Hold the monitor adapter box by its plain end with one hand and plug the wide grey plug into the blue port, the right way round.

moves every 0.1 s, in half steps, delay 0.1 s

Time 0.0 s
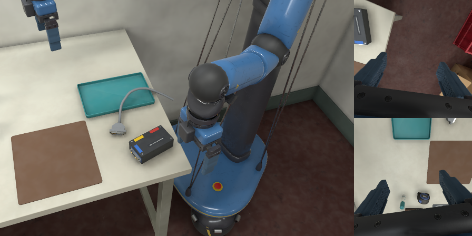C549 R425664458500600500552500415094e485626507 L525679373500600500552500414094e573645433

hold
R509508498500494500500 L498506510499500501500
R522524491499486501500 L492516524498498504500
R536540486497478503500 L486526540495498507500
R546552482496472504500 L484532553494498508500
R550558481496468504500 L481536559495496510500
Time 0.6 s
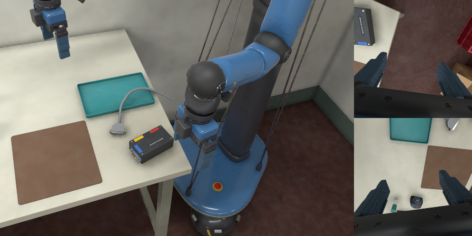C549 R430671455499600499563500422094e489628507 L523684380497600498553500415094e575646438

R552560479496466504500 L481538559495496510500
R550560481496466504500 L481538559493496510500
R549560479496466504468 L481538559493496510500
R550558478496468504500 L481538559495496510500
R550558478494468503500 L479538560495496510500
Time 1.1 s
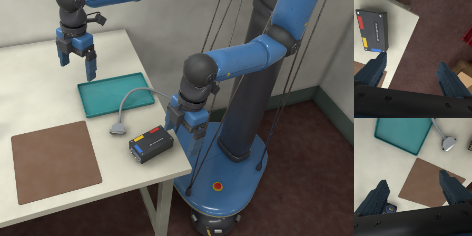C549 R444688449496600494584500446094e500636511 L518695396488599491556499417094e585648450

R552560479494466503500 L479538557495496510500
R550560481494466503500 L481538559495498510500
R549560479494468503500 L481538559494498511500
R550558478494468500500 L479538557493496510500
R550558478494466500500 L479540557494496508500
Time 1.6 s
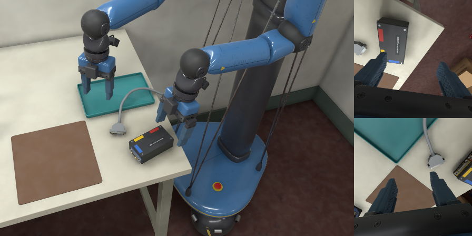C549 R459705443497599488597500476062e508639514 L512706413480597485559500419094e595647456

R549558479493468501500 L479538560495496510500
R546552482494472500500 L484534553495498510500
R536542486496476501500 L486528540495498507500
R523526490496484501500 L490518528498498504500
L497506511500500503500
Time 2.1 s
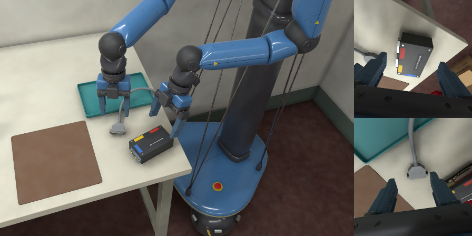C549 R470719438500599483600500503062e512640514 L507715426474594479562500421094e600647455

hold
hold
R500502500 L500502500501500499496
R503518497501502499500 L503514497503500494500
R504534496504502499500 L506526492506502492500
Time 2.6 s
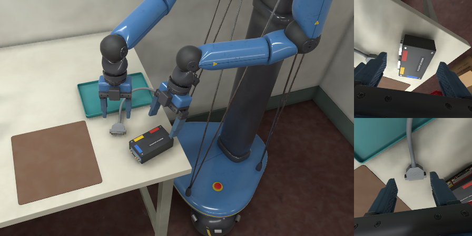C549 R471720438501598483600500504062e512640514 L507716427474594480562500421094e600647455

R504548496506504500500 L506538492509502489500
R503554494506506500500 L505544493511502485500
R503542497504506499500 L503534497511502485500
R501522499503504500500 L501518499507500490500
R500508500 L500508500504500496500
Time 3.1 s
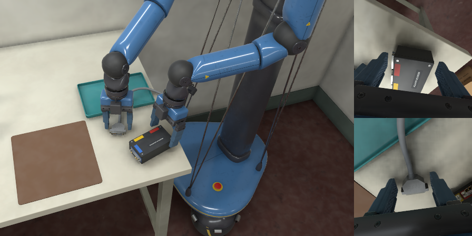C549 R472732437501599487600499499062e508636505 L508726425485598488560500420090e592648454

R500500500
L501498501
R501500501500500500464 L501498501500500500465
hold
hold
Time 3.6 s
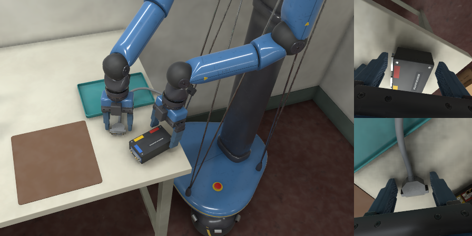C549 R472733437500599487600500499062e507635504 L508726425486598490560500420090e591648453

hold
hold
hold
R500494500
R500474500
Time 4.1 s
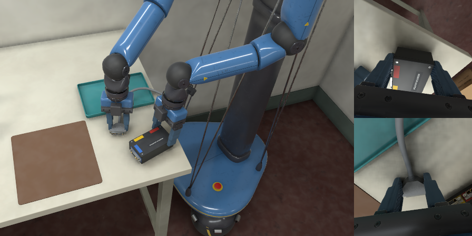C549 R472733437500599488600499499040e507635504 L508726425486598490560500420070e591648453

R499452501
R500434500
R500428500
R500432500
R500444500
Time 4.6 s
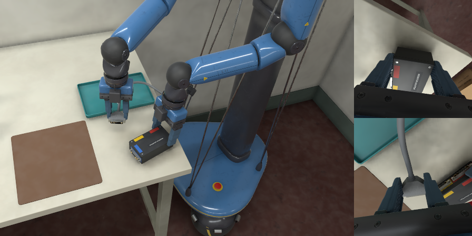C549 R472717437500599487600500499040e511639511 L508726425486598490560500420070e591648453

R500468500
R500490500
hold
hold
hold
R501498501500494500500 L499494499500510500500
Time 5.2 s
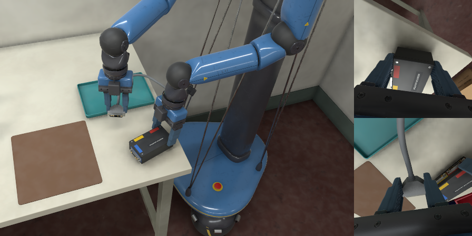C549 R472712437500599487600500499040e512640512 L508726425486598490560500420070e591648453

R500498503500486500500 L499490496500520500500
R498500504500480500500 L496492493500528500500
R500500506497476500500 L496496493499534501500
R500498506497474500500 L496498493499536501500
R500498506500474500500 L498496491499536501500
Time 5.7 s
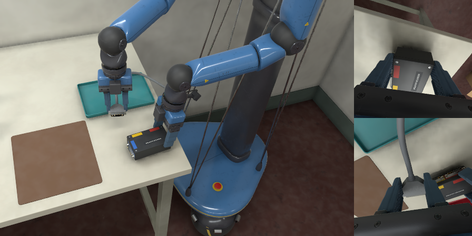C549 R472712438503599486599500516040e512640513 L508725424484599494539500408070e590648453

R500500506500476500500 L498494491499534501500
R501500507499476499500 L498496491499534501500
R501500507499474499500 L498498491499536501500
R500498506500474500500 L499498493500536500500
R500498506500474500500 L497498494500536500500
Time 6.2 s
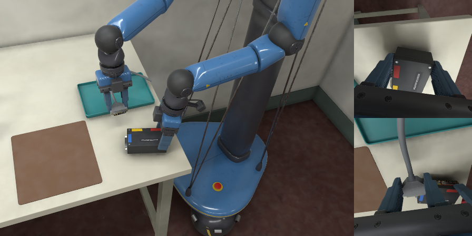C549 R472712439507599487592499540040e511640513 L507725421483598499505500400070e589648453

R500498506497474500500 L496498493499536501500
R498500507497474500500 L496498490499536501500
R498502507499476499500 L498498491500536500500
R501516504500476500500 L499498493500536500500
R503536503500474500500 L496498493500536503500
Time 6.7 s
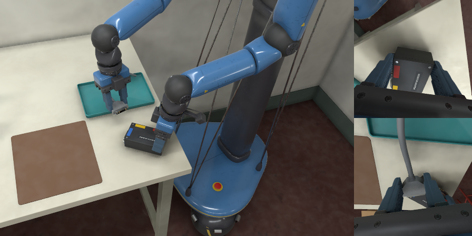C549 R471712441510599487581500559040e510640514 L506725419484599504473500404070e585648451

R506558497499474499500 L496498493501536501500
R509570492499476499500 L498498491500534500500
R512562492500480500500 L497504494500528500500
R512542492499484501500 L497510494500522500500
R509520495499490501500 L500506497501512501500
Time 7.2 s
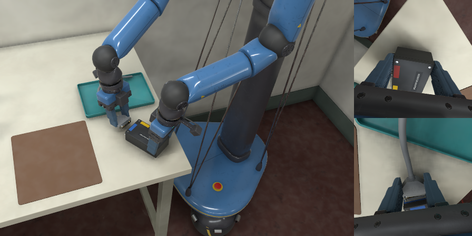C549 R473728440514598490564499577040e506635506 L505726417486599510442500419070e581648449

hold
R500500500
L501502501500500500500
hold
R500498500
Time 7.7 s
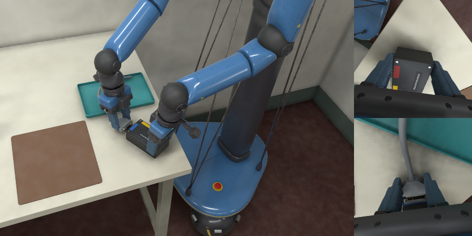C549 R474730439514599490561500579040e505634504 L505726417486598511439500421070e580647448

hold
R501498499
R505496493 L501504501
R506496492501498501500
R506498495
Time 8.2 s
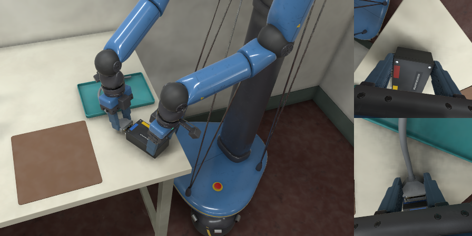C549 R475730438514599490561500579040e505634504 L505726417486598511439500421070e580647448

R506500495
R506500495
R506500495
R509498492 L500506503
R512498492499500499500 L498506504
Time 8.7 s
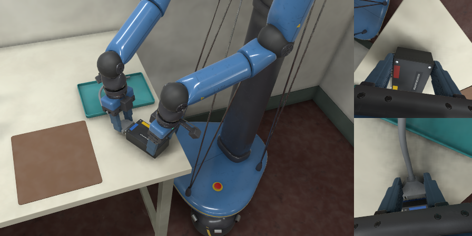C549 R476730437513599491561500579040e505633503 L505726417486599511439500421070e580647448

R515500489497500497500 L496508504
R518500487495500494500 L494510505501500504500
R519500485 L493510507
R519500485496500493500 L491510508
R516498488
